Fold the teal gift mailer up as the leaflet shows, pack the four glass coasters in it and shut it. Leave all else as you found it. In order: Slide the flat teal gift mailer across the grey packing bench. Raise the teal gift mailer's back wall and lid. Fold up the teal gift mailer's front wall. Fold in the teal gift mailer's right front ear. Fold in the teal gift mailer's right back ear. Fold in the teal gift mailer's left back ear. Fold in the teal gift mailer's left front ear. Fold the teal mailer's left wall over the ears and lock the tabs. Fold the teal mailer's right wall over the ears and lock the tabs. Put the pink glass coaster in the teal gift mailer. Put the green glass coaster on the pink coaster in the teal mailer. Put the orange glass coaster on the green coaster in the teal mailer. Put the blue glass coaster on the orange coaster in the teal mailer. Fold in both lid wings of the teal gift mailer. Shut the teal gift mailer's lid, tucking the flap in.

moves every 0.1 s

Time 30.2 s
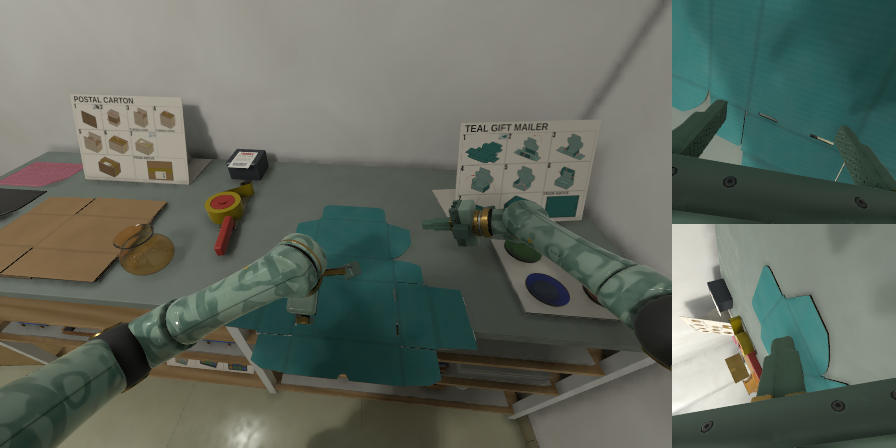C543 R560621374428550548542587473000e602573278 L488623324504592540491540409110e422599282 E505543

L510500491
L500500499500500500500
hold
R500500498 L500502499
R499505494 L500513498
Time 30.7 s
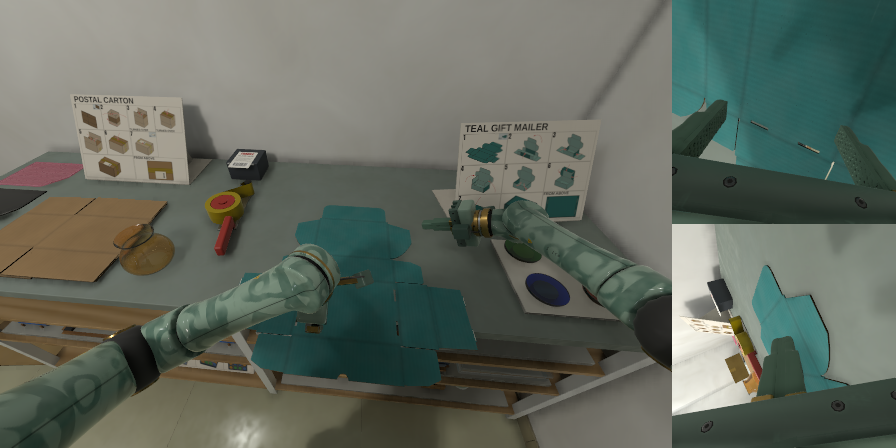C543 R560622374428550548542587473000e602573278 L491623321504591540492541409110e424600282 E505543

R497511489e505511490 L500524497500501500500
R496514486e506513487 L500523498
R497513486 L500514499
R499507491 L500510498
R499503496 L500510498499500500500
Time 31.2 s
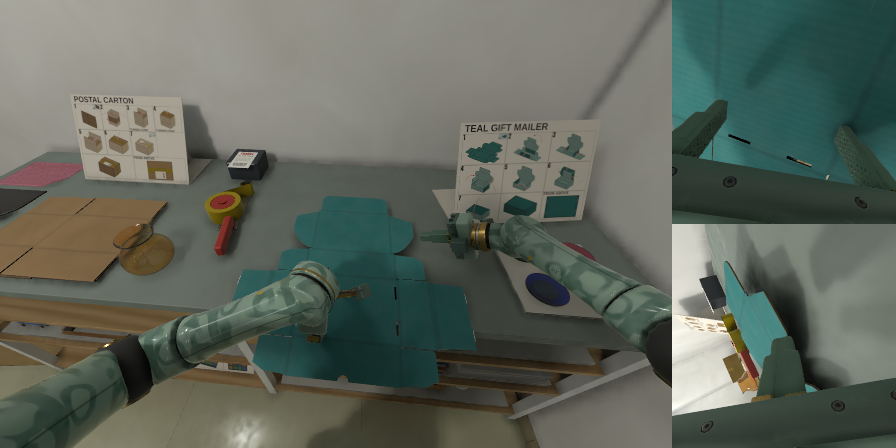C543 R559627368428550548542587472000e605578273 L491632321504591540491541409110e422602279 E505543

L500510498
R497500499 L500508499
R487503499 L500505499
R476507499
R469508500
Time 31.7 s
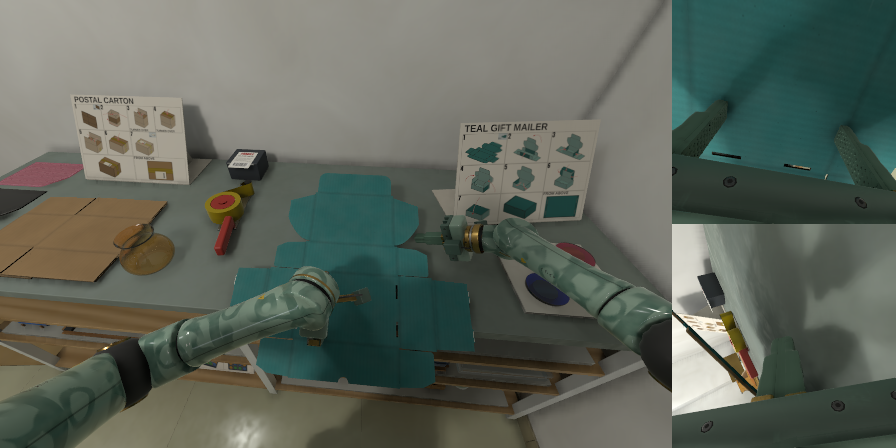C543 R553629368428550548542587473000e603579273 L491635320504592540491540409110e422602278 E505543

R468505500
R468502500500501500500
R470501500 L499503500499500500500
R481500500 L499505500493500501500
L499506501487500501500
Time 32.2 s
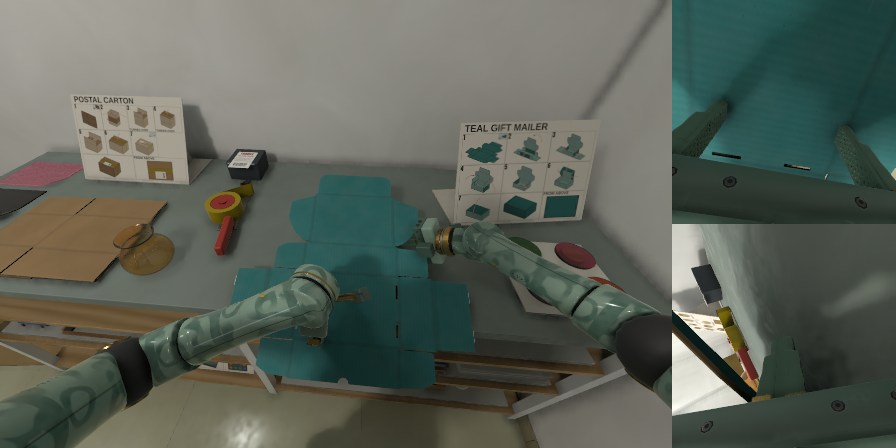C543 R539631368428550548542587472000e599581276 L491635320503593536490536407110e422602279 E505543

L500507502484500502500
L500507502484500502500
L500508502484500502500
R500496503500499500500 L499508501484500501500
R501483515500497500500 L499508501490500501500
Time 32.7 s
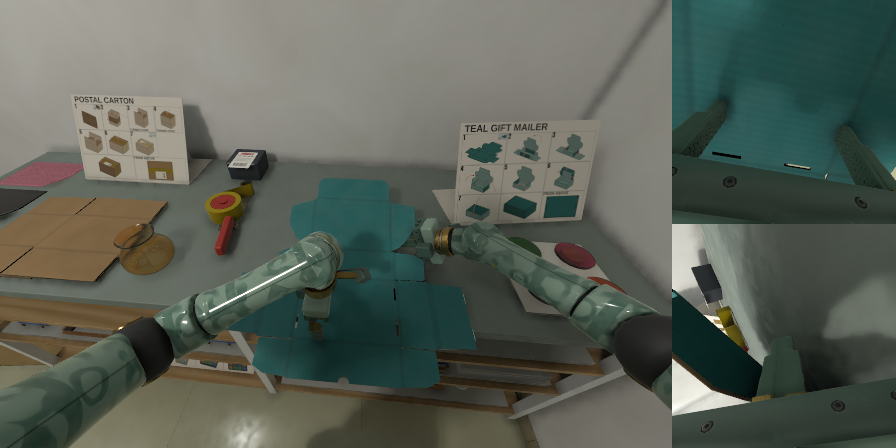C543 R539630368428550548542587473000e599581276 L491636321501600508490508401110e427598285 E505543

R502467525500493500500
R499456510500488500500 L500506499499501500500
R496454486500484500500e513475506
R495457470500481500500
R494462464500480500500
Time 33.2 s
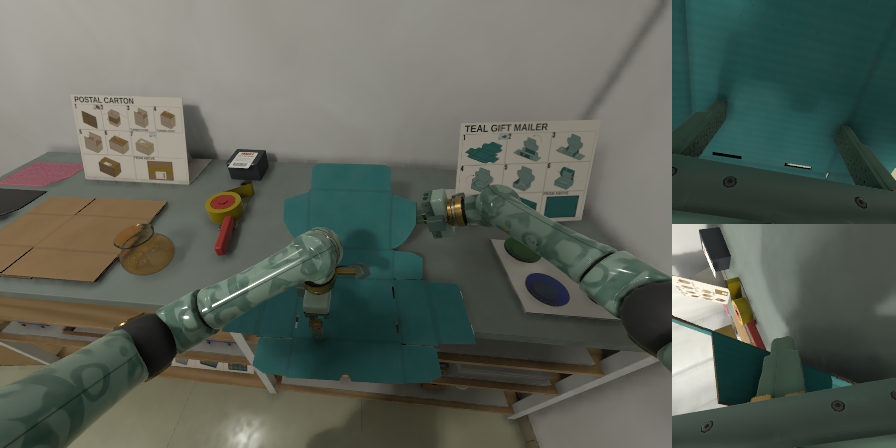C543 R538611368419550531547587483000e600571281 L491636321500600506492506401110e427598286 E505543

R493470460499480499500
R493475457499479499500
R492481455499479498500
R493487458499481498500
R495493472500487499500
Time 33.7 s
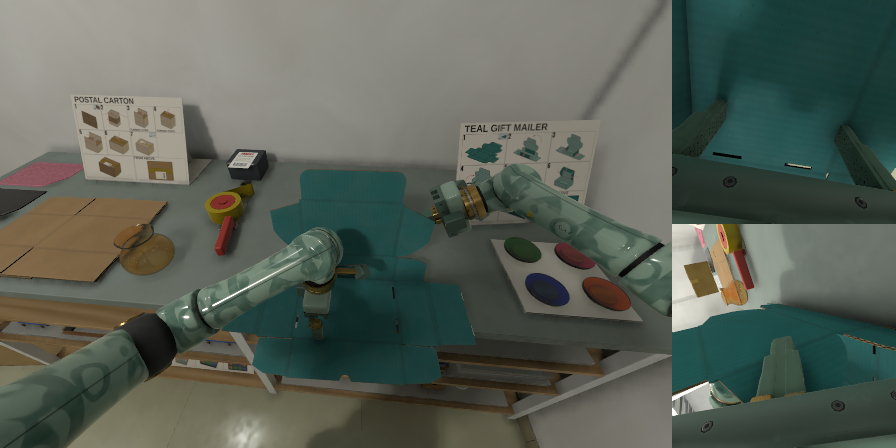C543 R535599347415553503553585499000e608565278 L491636321501600506491506401110e428598286 E505543

R498498491500495500500 L500506499
R501505515499506501500
R503511534499514502500
R505518542499518502500e487507507
R505522542500520502500e488508506
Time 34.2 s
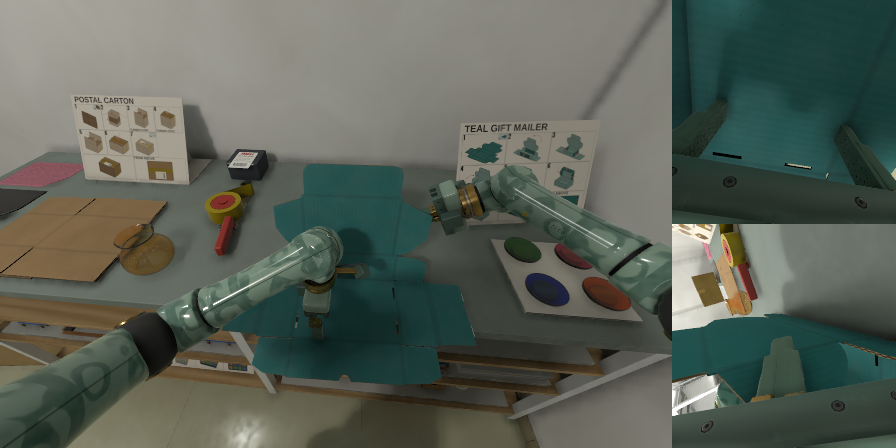C543 R536602355415551512550586493000e604567280 L491636321500600504491504401110e428597286 E505543

R506527540500520501500
R506532538500520500500 L500506499
R506539534500520500500 L500506499500501500500
R509545528501519500500
R518547516501516499500
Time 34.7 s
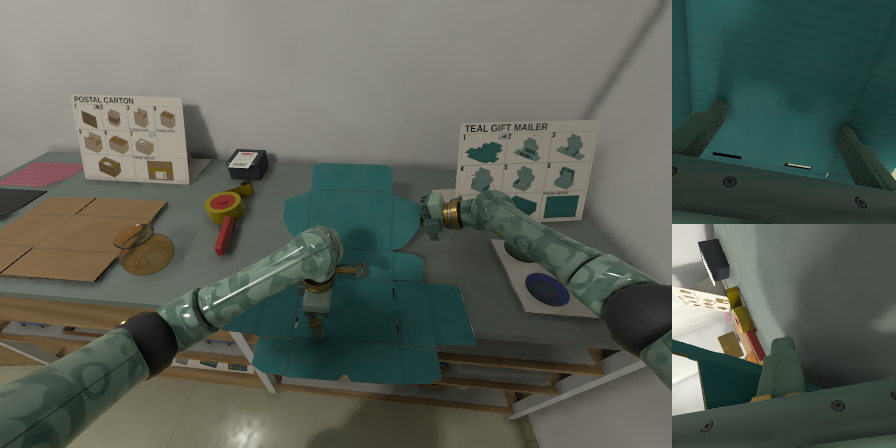C543 R539617372421550537544587478000e595575282 L491636321500600504491504400110e428597286 E505543

R525543505500512499500 L500505499
R520528500500507499500 L500500499498501500500
L498493500496501500492
L486483504497501497500
R500500499 L472477509499500493492e471494498
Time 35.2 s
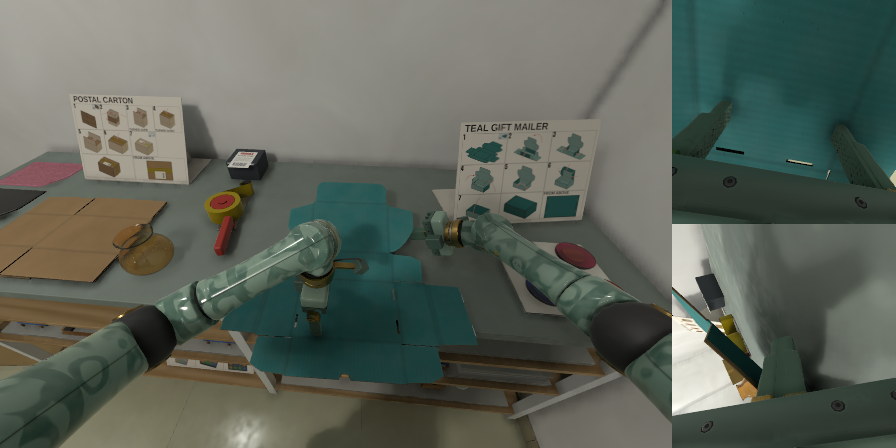C543 R546631374428550548542587472000e593580279 L488633321502600499490499401102e425595288 E505543

L462481513500500490500e464498489
L457490515499500490493e464501484
L456498515499500491500e467502481
L455504515499500491493e471503480
L456510515499500492500e476505479
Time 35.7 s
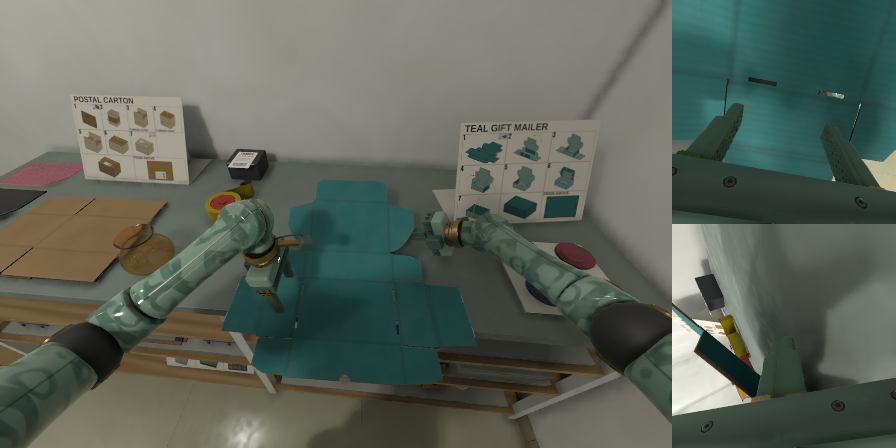C543 R547631374428550548542586472000e593580279 L467629329519598498490500401080e408595280 E505543

L460516513499500493500
L472516509500500496500
L483513505
L492511502
L495511501
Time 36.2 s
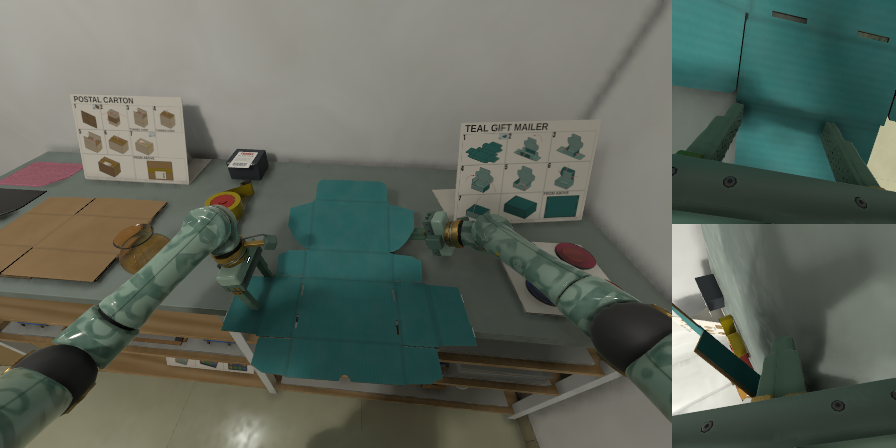C543 R547631374428550548542586472000e594580279 L454636333526597497490500401079e403597274 E505543

L497508500
hold
hold
hold
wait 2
R499500502
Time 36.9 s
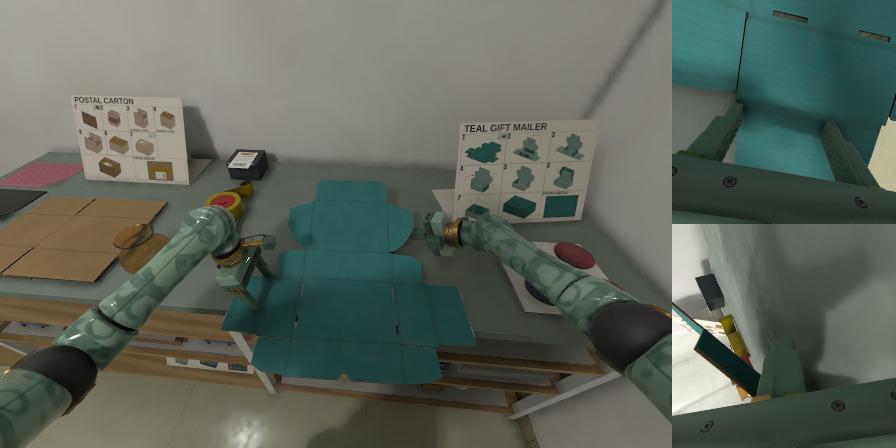C543 R546631374428550548542587472000e593580280 L453636334527596498490500401079e403597274 E505543

hold
L497508500
hold
hold
R483488506500497500500 L497509500
R469476509500492500500
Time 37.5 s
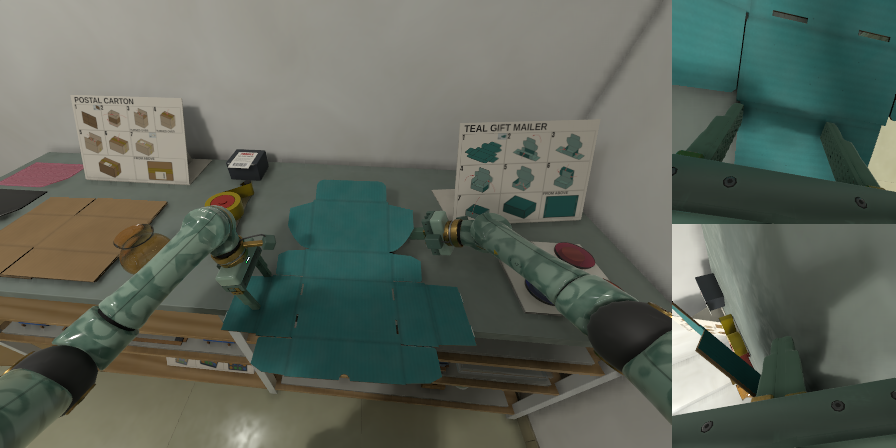C543 R544629375427550547542587473000e592579281 L453636334526596498490500401079e402597274 E505543

R471464505500489500500
R483458496500488500500e506477509
R493457483500486500500
R495461471500483500500
R495468463499482499500
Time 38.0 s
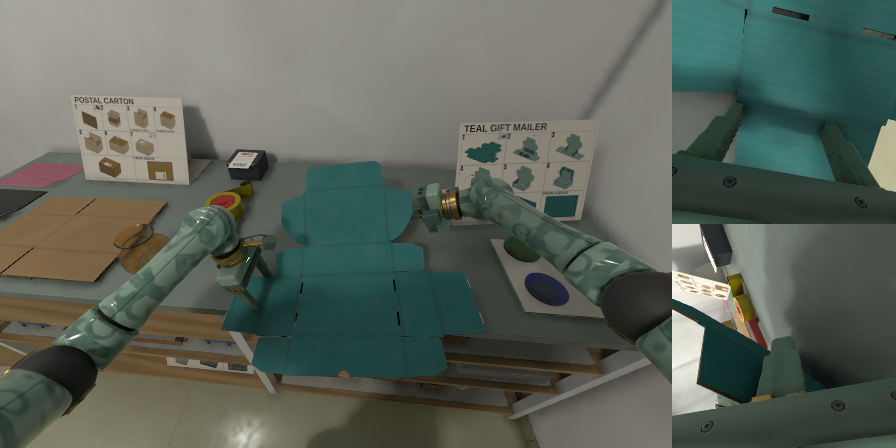C543 R536611372419550532546587482000e595570285 L453636334527596498490500401079e403597274 E505543

R495474460499481499500
R495481457499481499500e516498490
R494486456500480499500
R494494457500480498500
R494501461499481496500
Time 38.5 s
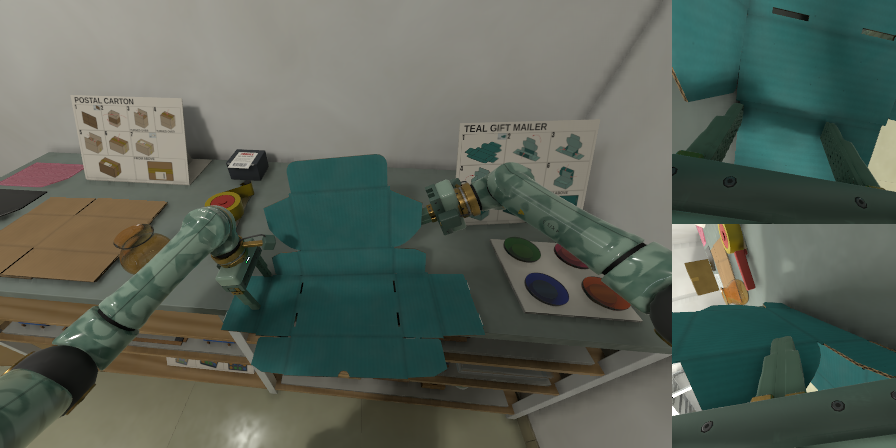C543 R534600349415552502552585500000e604568280 L453636334527596498490500401079e403597274 E505543

R494509464499481495500
R493515468500482494500
R491529471501484492500
R489541475502487491500
R487550483502492490500
